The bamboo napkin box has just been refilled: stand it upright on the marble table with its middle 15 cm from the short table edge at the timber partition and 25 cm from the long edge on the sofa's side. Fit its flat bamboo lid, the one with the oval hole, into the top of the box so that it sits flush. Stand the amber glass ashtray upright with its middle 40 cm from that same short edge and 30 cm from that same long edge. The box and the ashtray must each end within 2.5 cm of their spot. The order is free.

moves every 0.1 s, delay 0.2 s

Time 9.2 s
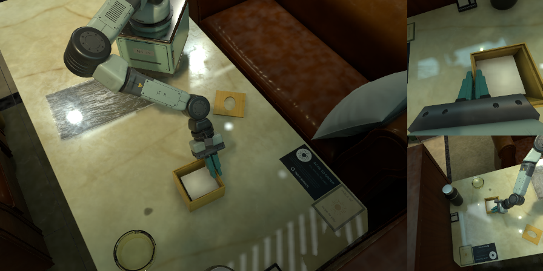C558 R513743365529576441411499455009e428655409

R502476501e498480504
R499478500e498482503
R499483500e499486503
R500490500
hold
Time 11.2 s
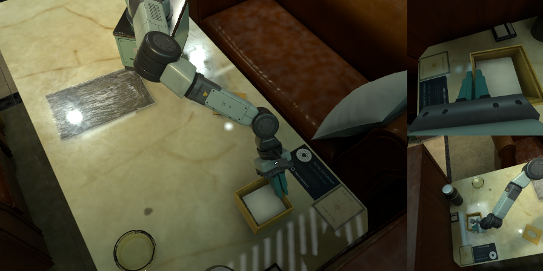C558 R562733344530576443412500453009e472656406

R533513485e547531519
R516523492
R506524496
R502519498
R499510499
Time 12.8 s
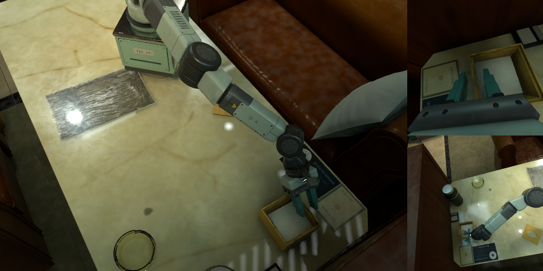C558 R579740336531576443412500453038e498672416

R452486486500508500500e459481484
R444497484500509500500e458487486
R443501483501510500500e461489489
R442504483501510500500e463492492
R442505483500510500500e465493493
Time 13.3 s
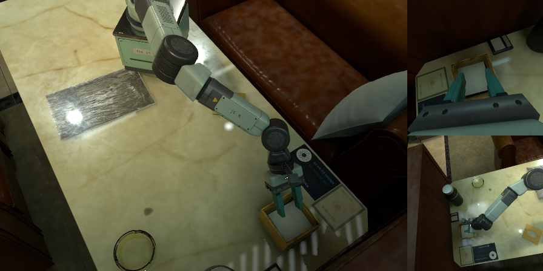C558 R561729330524575439407500463046e481660408

R442505484500510500500e466495495
R443505484501510500500e468497497
R443504483500510500500e470498498
R443505483500510501500e471499499
R443505484500510501500e472500500
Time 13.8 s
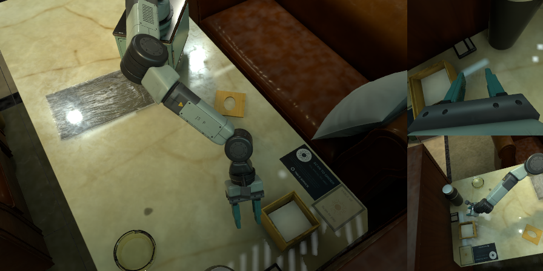C558 R531732322513576436402500480046e462657405

R443505484500510500500e473501501
R444505484500509500500e474501501
R444505485501509500500e477503502
R444506485501510500500e479505502
R445508485500510500500e481507502
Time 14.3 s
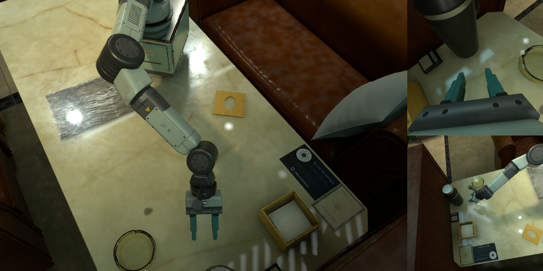C558 R500734313502576435400500498046e448657405

R447511485500509500500e484510502
R453512487500508500500e488512502
R465510490500506500500e492511501
R478508494500504500500
R490505497
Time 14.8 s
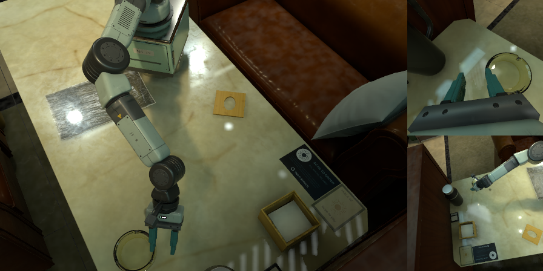C558 R473739305491576436401500514046e438661406

R497501499
hold
hold
R500505500500500501494
R500511500
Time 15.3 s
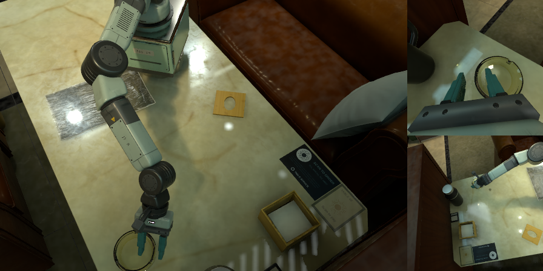C558 R467741304489576437402500518046e437663406

R501518500500500500500
R500522500
R500520500
R500515500500500500460
R500508500
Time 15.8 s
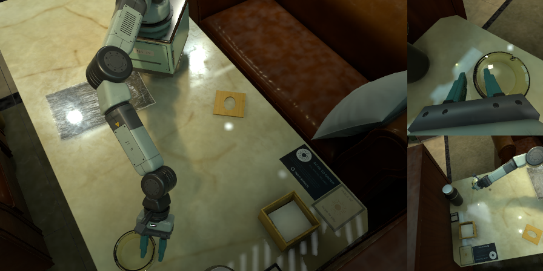C558 R467749304488576437402500518040e439667406

R500504500
R500502500
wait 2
R500498500e497502501
R500493500
R500485500
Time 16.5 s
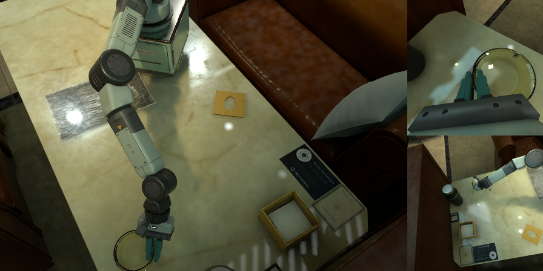C558 R467752304488576436402500518013e440670406

R500478499
R500480500
R499485500
R500492500
hold
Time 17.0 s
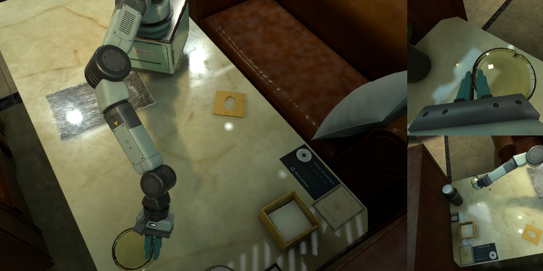C558 R467745304489576437402500518013e438666406

hold
hold
R504499506500499502500
R511499513500498502500
R521498523500496501500e492489502
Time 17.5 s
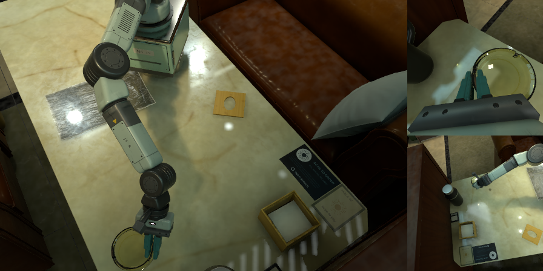C558 R467744304489576437402500518013e438665406

R528498530500494500500
R535499537500493500500
R538499541500493501500e497486501
R540499542500492501500
R538499541500492501500
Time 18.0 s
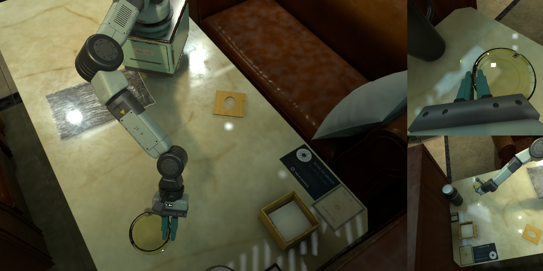C558 R480743318494576435400500509013e435658407

R539499541500492501500e505493499
R540499543500492501500
R539499543500493500500
R539499542500493500500e513498498
R539499541500492501500e514501497
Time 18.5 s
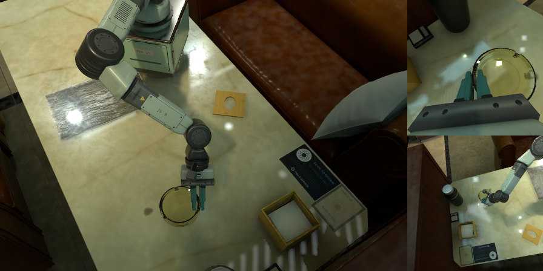C558 R501743341503576435400500495013e436654407

R540500543500492501500
R539499542500492501500
R538499542500492501500e522502497
R538499541500493501500
R537501541500493500500
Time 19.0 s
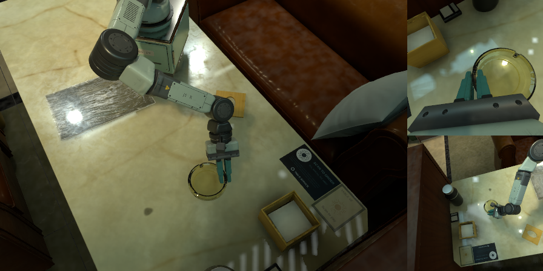C558 R521743362512576436402500481013e445653405

R529508531500494500500e522510499
R519516521500496501500
R508518509500498501500
R503516503
R500510500
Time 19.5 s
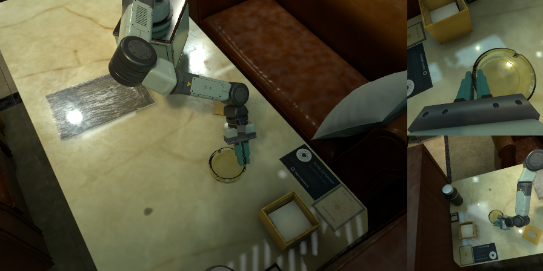C558 R536748378518576438404500472013e456658405

R500505500500500500529
R499501500
hold
hold
hold
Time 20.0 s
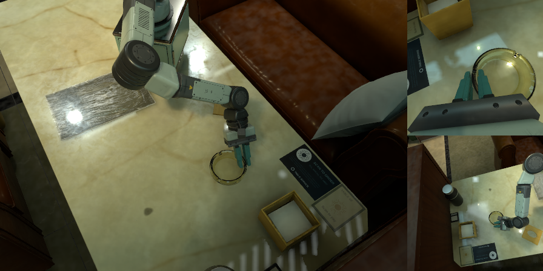C558 R536752379519576438404500471024e458661405

hold
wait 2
R500493500
R500484502500501500472e497490500
R499476510500502500500e497485501
R497475521500504500500e500484501
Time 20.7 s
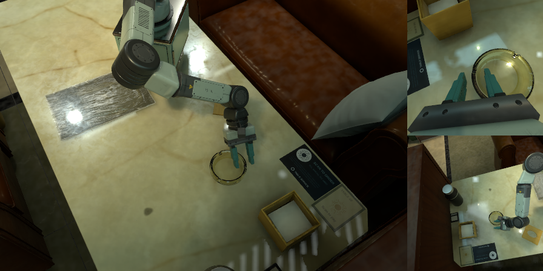C558 R536750379519576438404500471042e458661405

R495486537500507500500e508494501
R493500550500509500500e517508500
R492509556501510500500e524517501
R492510557501511500500e528520502
R492510556500511501500e531524504
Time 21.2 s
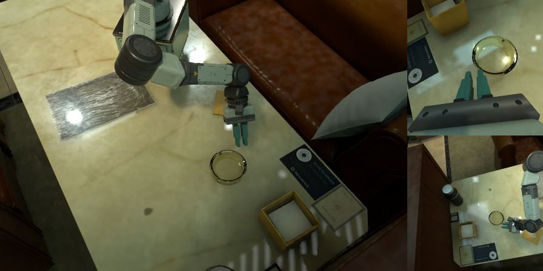C558 R533743396512576437402500482014e460657405

R493509557500511501500e539519507
R493509556501510501500e550505511
R492509555501510500500e558494517
R492509553500510500500e561490522
R493508547500509500500e557489525
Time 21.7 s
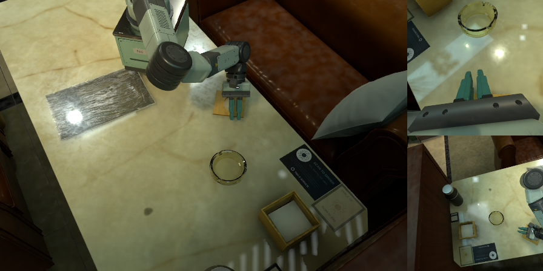C558 R529748426500577436400500500014e479665408

R495506536501507501500e545490523
R497503524501505501500e530491518
R499502511e515495509
R500501504e506497504
hold
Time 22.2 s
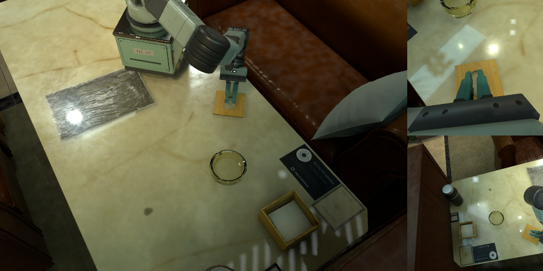C558 R527751445492577437401500513014e504660419

hold
R500501500
R500504501
R500506501
R500506501
R500505500
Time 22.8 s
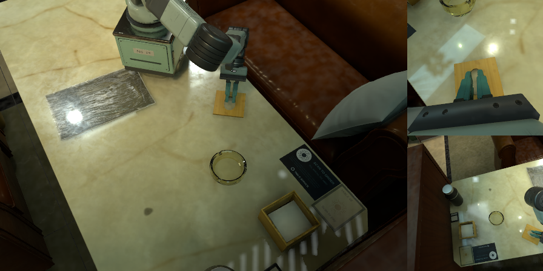C558 R526752445491577437401500513014e506660420

R500506500
R500506500
R500506501
R500506500
R500506500500501500515
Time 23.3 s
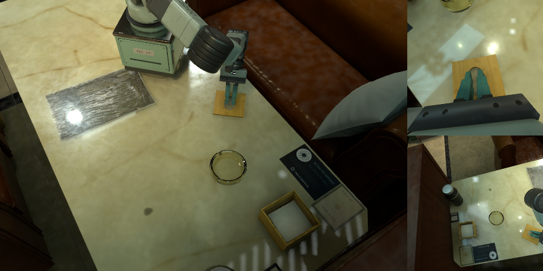C558 R527755445491577437401500513014e507662420

hold
R500500500500500500500
hold
hold
hold
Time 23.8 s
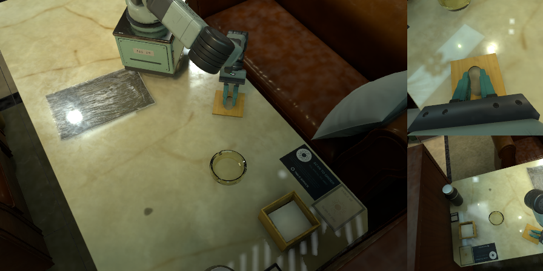C558 R526756446491577437401499514024e507663421

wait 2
R500496500
R500491500
R500485500
R500482500
R500483500e495488497
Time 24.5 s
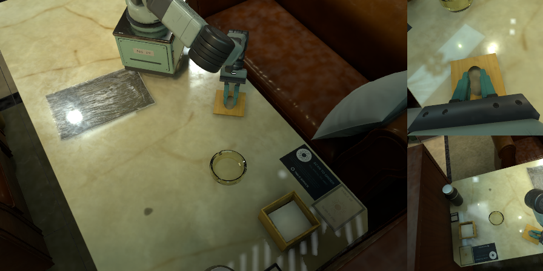C558 R527754445491577437401500514025e507662421

R500488500
R500494499
hold
hold
R500500501
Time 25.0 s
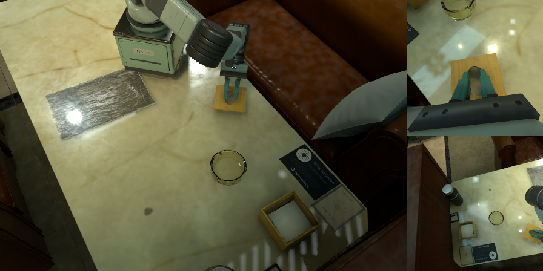C558 R527748445491577437401500513025e506656420

R500500499
R502498493500499500500
R505496485500497500500
R510494472500495500500e481484491
R513492460500493500500e474479488
R515490451500492500500e469475488
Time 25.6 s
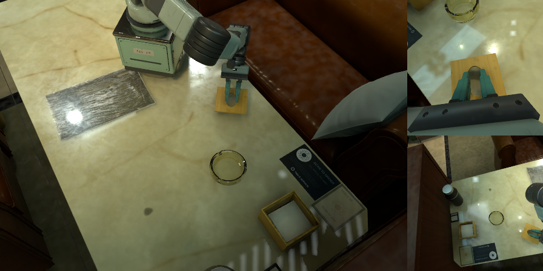C558 R528746441493577437401499511025e504654419

R517489448500491499500e468475490
R517488447500490499500e469477491
R517488447500490500500e472480494
R517488446500490500500e474483495
R517489446500491500500e477487496
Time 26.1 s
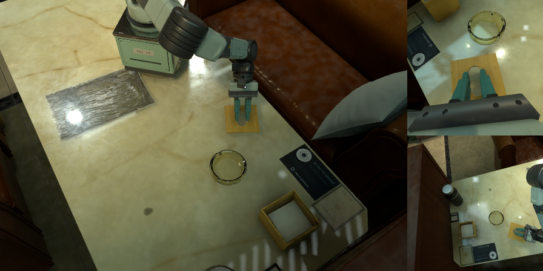C558 R536741415503577437400500495025e489643414

R517490447500491499500e481490497
R518490445500490499500e484493497
R517491447500490500500e487497498
R517492446500490500500e491500497
R517493447500490499500e494503497
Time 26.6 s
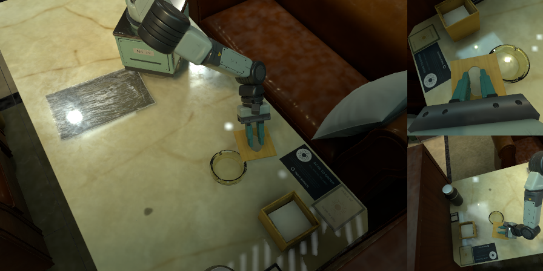C558 R546736387514577438402500478025e478636412

R518493446500490499500e497507497
R518495448500491500500e502511497
R517496448500491500500e506515497
R517499451500491499500e508519497
R515503456500492499500e509523497
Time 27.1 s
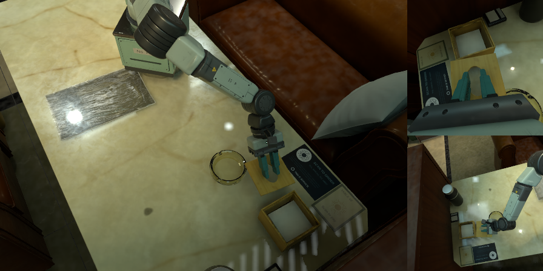C558 R555732358524578442408500462025e476639410

R512504467500494500500
R508504481500496500500
R505503491
hold
hold
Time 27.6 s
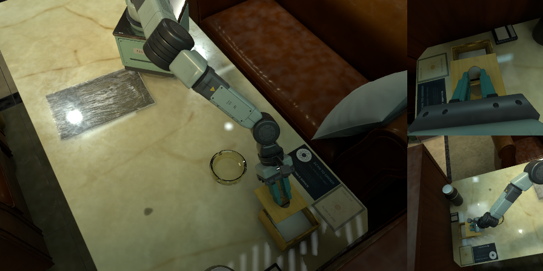C558 R560733340531578445413500451025e480648409

R500500500
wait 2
R504502492500499502500
R509504483501498503500
R512507479501498504500
R510508479501499504500
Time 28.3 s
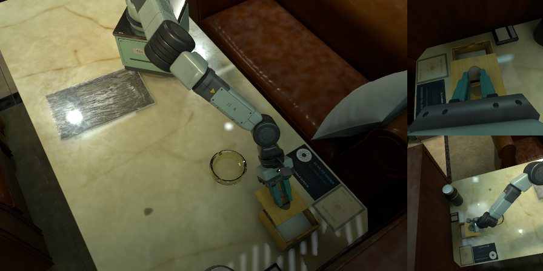C558 R561733340531578445413500451025e482650409

R509507484
R507506488
R506504493
R506502496
R507501498
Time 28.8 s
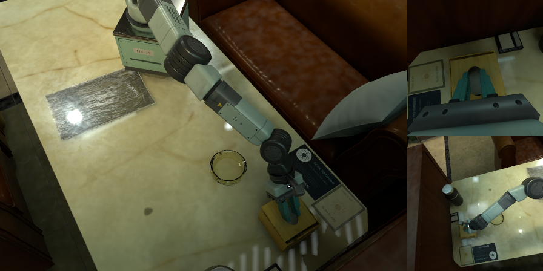C558 R566737330528580447414496449025e492665412

R506501499
R504502499499501498500
R502503500499500497500
R500504500499500496500
R499504500499500496500
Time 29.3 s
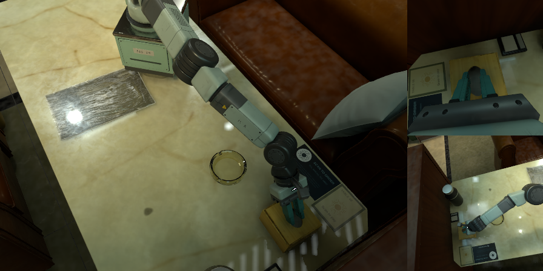C558 R569738328528580446414497450025e496669415

hold
hold
hold
R499502500501500500490
hold
hold
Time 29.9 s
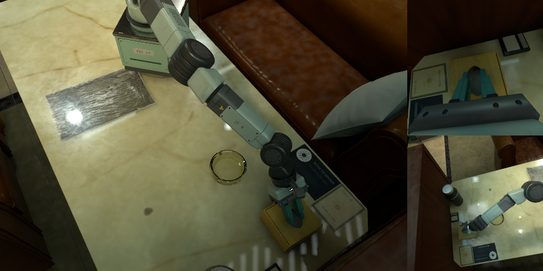C558 R569739328532577445414500450025e494668413

hold
hold
hold
hold
hold
R500497500
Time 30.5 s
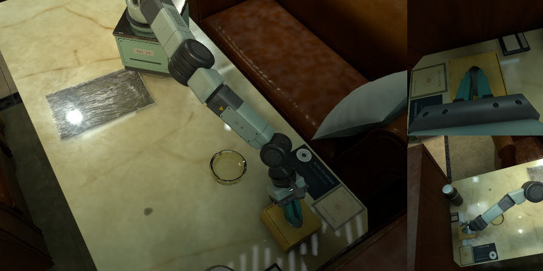C558 R569739328532578445414500450015e494668413

R500491500
R499482502500500500540
R498474505500500500540
R494467511500500500540e479464493
R487467521500500500540e471454493
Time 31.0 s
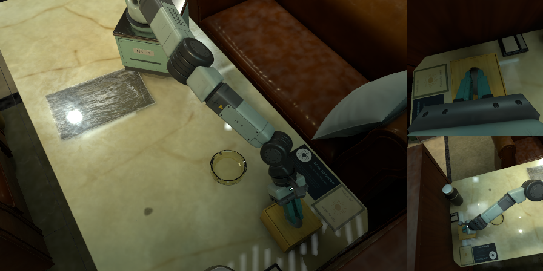C558 R569736329532578446414500450015e492665412

R484470527500500500540e470451497
R483474528500500500540
R487481523500500500527
R491487516
R495492510
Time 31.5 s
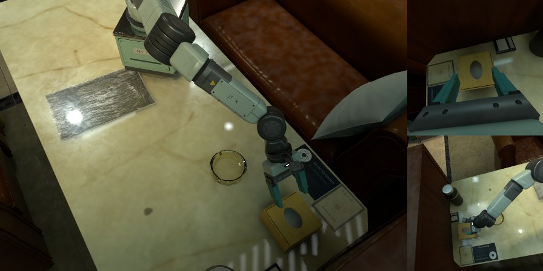C558 R563720339532577445414500450081e480643410

hold
hold
hold
R500500500
hold
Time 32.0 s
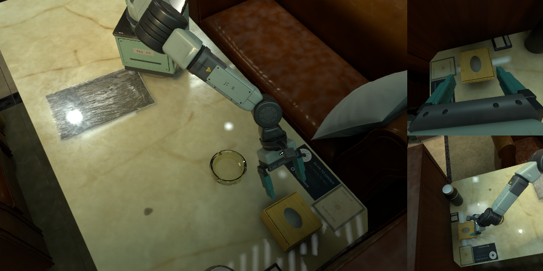C558 R560716344532577445414500450094e477636411

hold
hold
hold
hold
hold
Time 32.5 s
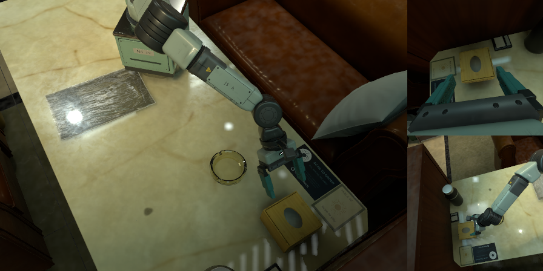C558 R560716344532577445414500450094e477636411

hold
hold
hold
hold
hold
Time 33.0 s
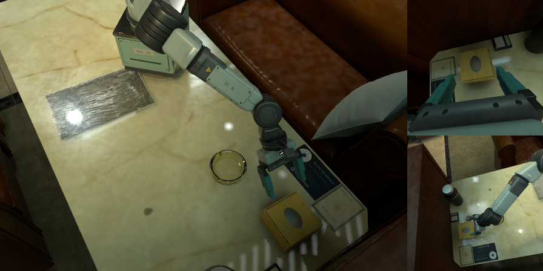C558 R560716344532577445414500450094e477636411

done
